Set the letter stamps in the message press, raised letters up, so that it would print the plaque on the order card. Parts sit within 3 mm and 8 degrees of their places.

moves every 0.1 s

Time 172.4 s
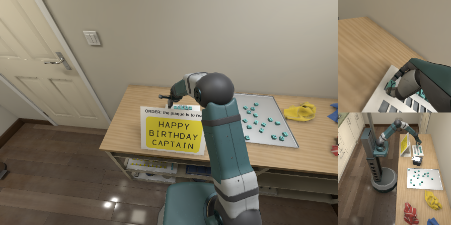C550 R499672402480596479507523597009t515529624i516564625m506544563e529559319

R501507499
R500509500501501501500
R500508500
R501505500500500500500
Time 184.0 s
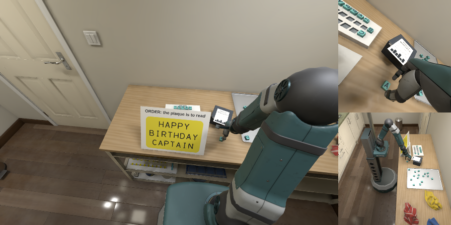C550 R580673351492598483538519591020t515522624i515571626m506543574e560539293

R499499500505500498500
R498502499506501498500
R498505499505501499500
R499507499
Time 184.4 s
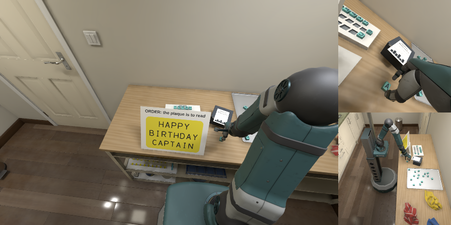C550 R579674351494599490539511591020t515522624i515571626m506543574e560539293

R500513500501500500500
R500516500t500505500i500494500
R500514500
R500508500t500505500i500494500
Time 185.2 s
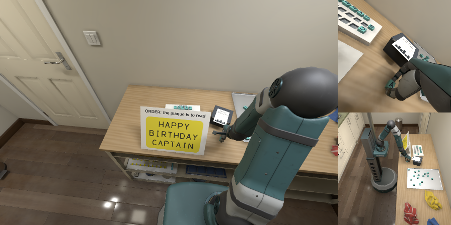C550 R579680351494599491539511592012t515527624i515564626m506543574e563543299

R500495500t501507498i501491497m500500497
R500489500t501511497i501490497
R499480501m500500497
R497472504500499500500m500500497
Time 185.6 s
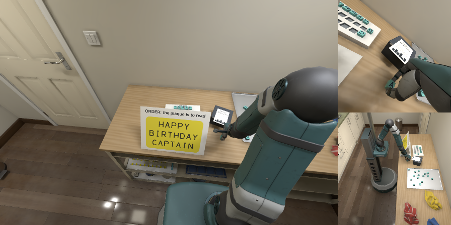C550 R579674351494599491539511592010t515528624i515563625m506544571e561540295

R489466515500497501500m500500497
R479462527499495502500i502490497m500500497
R467459539498493503500
R457457547498492504500m500500497
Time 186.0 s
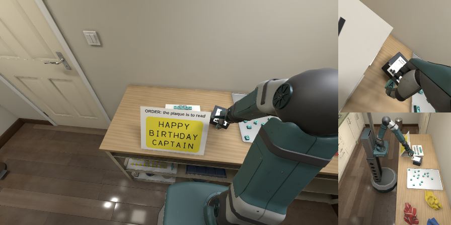C550 R569658363492599489531513594009t515529624i516563625m507544568e554535286

R450463549498491504500
R447472547498492504500
R444484544498492504500m500500497
R442494541498493503500
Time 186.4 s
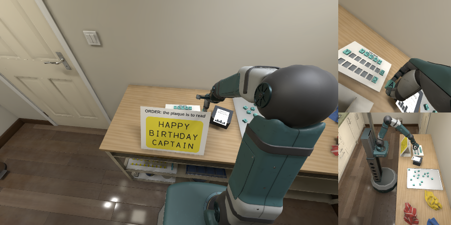C550 R548648382489598484519517597009t515529624i516563625m507544565e549537291

R439506538498493503500
R437516535498494503500m500501499
R436528531498494503500
R436537528498494503500
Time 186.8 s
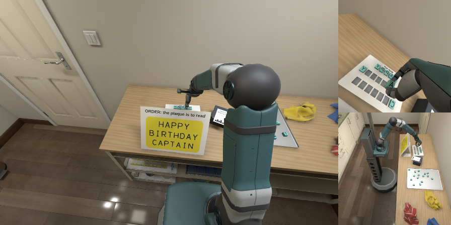C550 R523655396487597479509522597010t515529624i516563625m507545563e541545305

R443541522498495502500
R452539516499496502500
R470530509
R485520503500499501500
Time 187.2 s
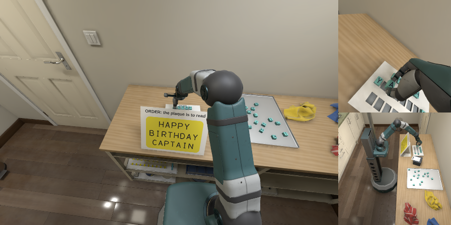C550 R508669401486596476504524597010t515529624i516563625m507545563e533556317

R495512500
R498507500
hold
R500501500
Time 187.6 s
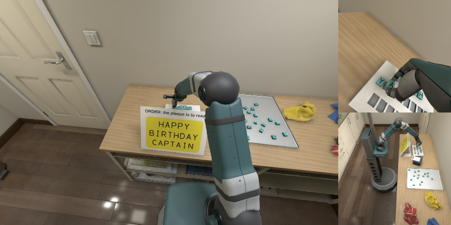C550 R506671401486596476503524597010t515529624i516563625m507545563e532558319

hold
hold
R501503499504502502500
R501505498506503503500
R501506498505502502500
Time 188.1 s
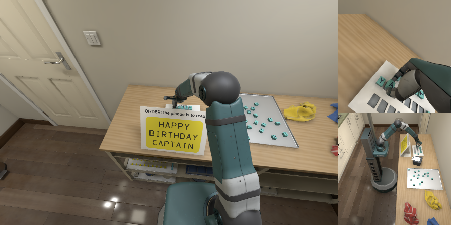C550 R507672401484597481505520598010t515529624i516563625m507545563e532558318

R500507499
R500508500
R500506500
R501503500
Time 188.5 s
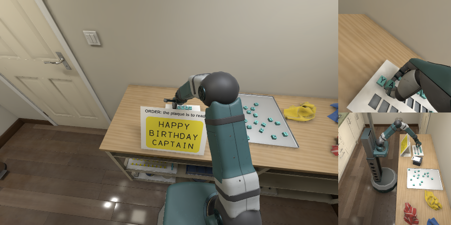C550 R506675401483597483506518598010t515529624i516563625m507545563e532559319

R502501501
R502501501501500500500
R501501500502500500500
R501500499504500501500
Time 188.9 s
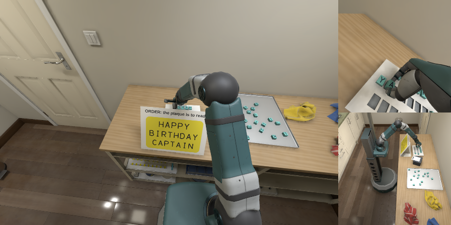C550 R507676401483597484505517598010t515528624i516563625m507545563e532559319

R501501498505500501500
R501502498505500501500
R500502498505500501500
R500501499504500501500
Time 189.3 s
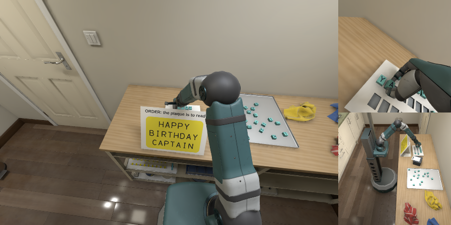C550 R507676401481598491505510599010t515528624i516563625m507545563e532558318

R500501499t501507498i501493498
Rt500502500i500498500
Rt500499500i500501500
Rt500497500i500503500
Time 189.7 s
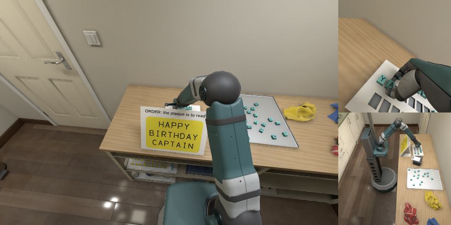C550 R507676401481598493505508600012t515527624i516563626m507545563e532558318

Rt500497500i500503500
hold
Rt500499500i500502500
Rt500501500i500502500
Ri500502500
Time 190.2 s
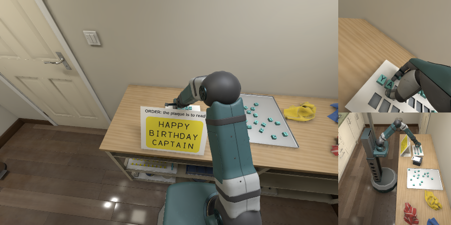C550 R507677401481598493505508600015t515525624i516566625m507545563e532558318

Ri500502500
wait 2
R500494500
R500486500
R500473500t500499500i500502500m500499504
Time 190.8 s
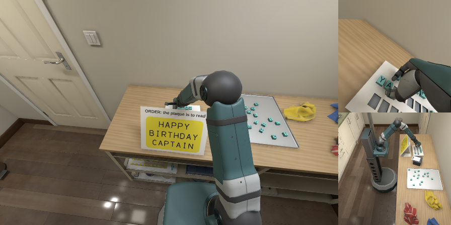C550 R507674401481598493505508600015t515526624i516568625m507545563e532556317

R502465500m500500506
R512465500501501499500i499501500m500500506
R525473500501502498500m500500506
R544479501501503497500m500499505
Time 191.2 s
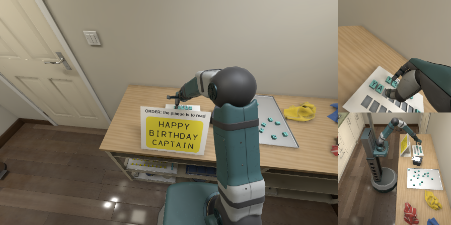C550 R512661401482598494507507600016t515525624i515569625m507544570e536549310

R561482501501504495500m500500502
R572485501501504494500m499500502
R576487501501505493500m499500502
R577490501500505493500
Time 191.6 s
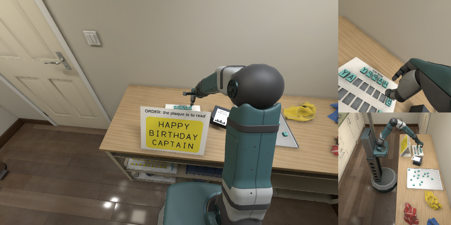C550 R539654401489599497513505599016t515525624i515569625m506543573e545545306

R578492501500505493500m500500501
R579495502500505493500
R580498502500505493500
R580501501499504493500
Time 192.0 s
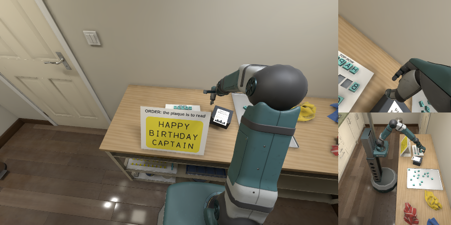C550 R570652402498600497521503598016t515525624i515569625m506543574e555546306

R579504501499504493500
R579507501499503493500
R579509501499503493500
R579512501499503493500
